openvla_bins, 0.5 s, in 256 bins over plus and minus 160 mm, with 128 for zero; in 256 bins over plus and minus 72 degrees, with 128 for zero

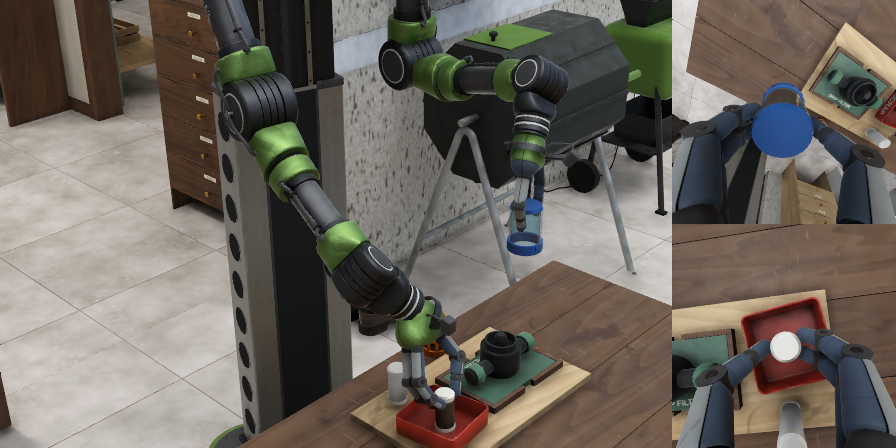R 168 264 1628, 33 94 9, -75 32 -58, 26, tips 0 -22 145, 12 22 147, -12 21 146. L 333 -16 1837, 4 90 44, -38 42 -82, 48, tips 0 32 145, 12 -33 146, -12 -32 146. Base. Camera 1844, -4 -90 -44

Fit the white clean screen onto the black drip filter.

128 128 128 128 128 128 95 128 120 128 128 135 128 128 136 128 128 128 128 128 128 128 67 128 128 128 128 128 128 128 128 128 128 128 128
